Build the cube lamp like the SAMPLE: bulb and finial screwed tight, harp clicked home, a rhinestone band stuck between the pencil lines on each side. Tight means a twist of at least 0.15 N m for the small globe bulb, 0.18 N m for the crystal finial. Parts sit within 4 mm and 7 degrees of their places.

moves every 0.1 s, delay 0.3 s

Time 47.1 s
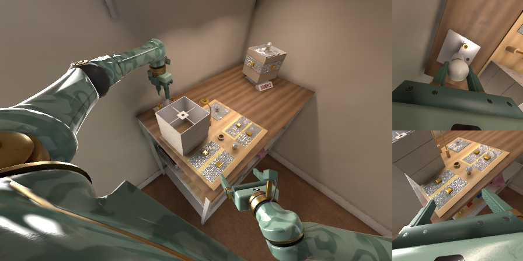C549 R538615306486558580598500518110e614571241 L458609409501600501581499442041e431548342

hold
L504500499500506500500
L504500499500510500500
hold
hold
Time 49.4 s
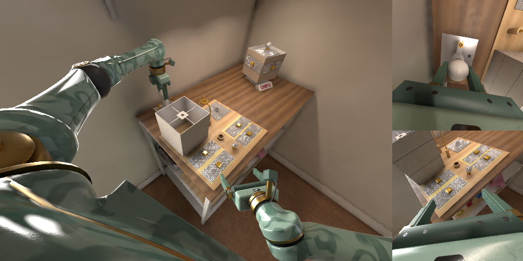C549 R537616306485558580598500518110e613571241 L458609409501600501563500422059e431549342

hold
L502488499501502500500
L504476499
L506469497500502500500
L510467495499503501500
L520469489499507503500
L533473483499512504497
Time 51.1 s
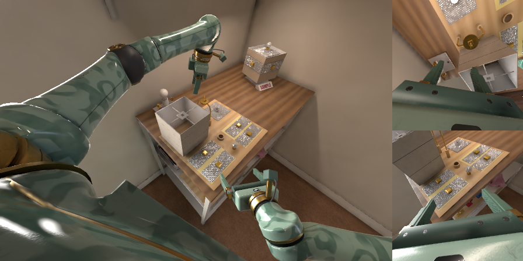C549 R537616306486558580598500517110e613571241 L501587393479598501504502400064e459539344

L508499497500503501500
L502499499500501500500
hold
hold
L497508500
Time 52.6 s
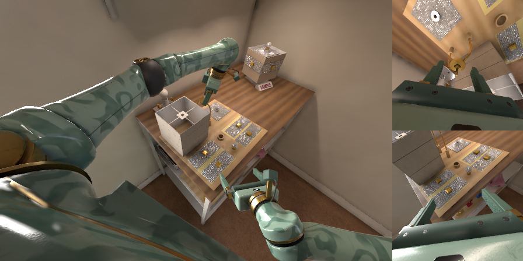C549 R537616306485558580598500518110e613571241 L510601389473596504486500401064e469546341

hold
hold
L500499499500500500460
L500499499500500500460
L499499500500500500460
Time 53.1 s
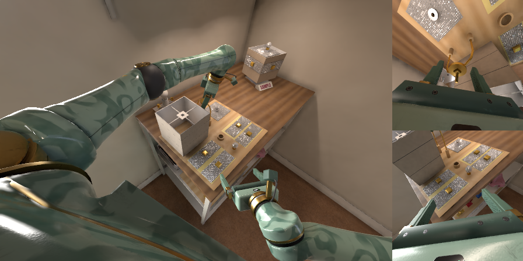C549 R537616306485558580598500518110e613571241 L509605390473596504487500401064e469548341

L499499500500500500490
L500499500500500500490
L500499499501500500490
hold
hold
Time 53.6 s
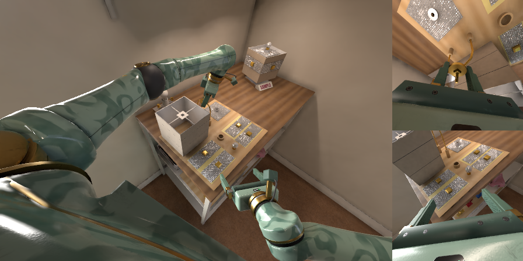C549 R537616306485558580598500518110e613571241 L509605390473596504487500401039e469548341

hold
hold
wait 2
L500489500
L500479500
L500473500
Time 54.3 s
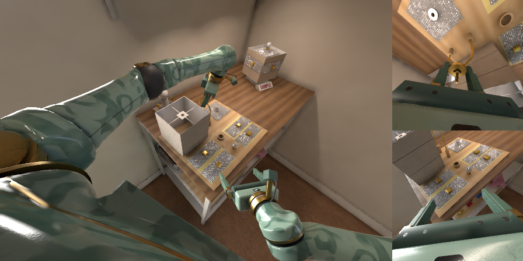C549 R537616306485558580598500518110e613571241 L509605389473596504487501401039e468548341

L499473501500501500500
L495475505500504500500
L491479509500508500500
L485487516500514500500
L481494522500519501500
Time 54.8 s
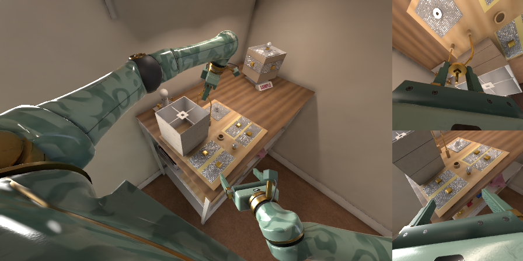C549 R537616306485558581598500518110e613571241 L509594390474596504485501401039e467544342

L479497524500523501500e485499503
L482496521500526500500
L486495517500527500500
L490496513500526500500
L492497511500527500500
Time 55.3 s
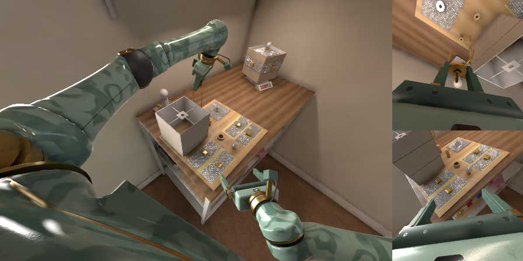C549 R537616305485558580598500518110e613571241 L500589400476596513454500411039e462541343

L492496510500527500500
L490496509500527500500
L489496508500527500500
L485496504499526500500
L478497499499527500500
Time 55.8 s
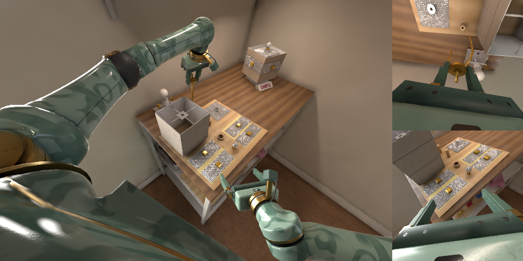C549 R537616306485558580598500518110e613571241 L495587407485596523417501444039e452543344

L469497492500527500500
L462496487500525500500
L462496484499521500500
L466497483499518500500
L474498487499512500500
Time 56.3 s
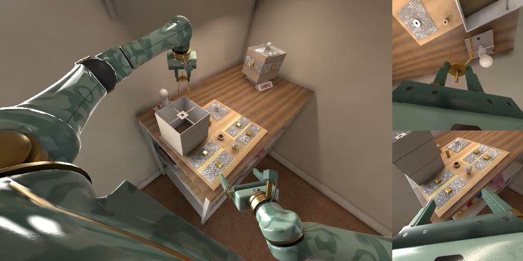C549 R537616305485558580598500518110e613571241 L483585406498596528400500491039e435546343

L482499491499507500500
L492500495
hold
L500499499
hold
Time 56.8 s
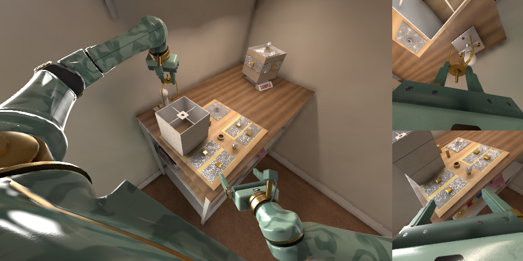C549 R537616306485558580598500518110e614571241 L469584400505596528401500515039e416546336

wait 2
L493499507500501500500
L485500514501501500500
L480500519
L479500520501501500500
L484501515
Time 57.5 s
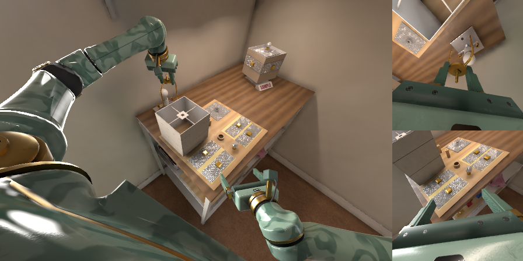C549 R537616306485558580598500518110e613571241 L467584401505596527401500516039e415546336

L491503508
L497502503
hold
hold
hold
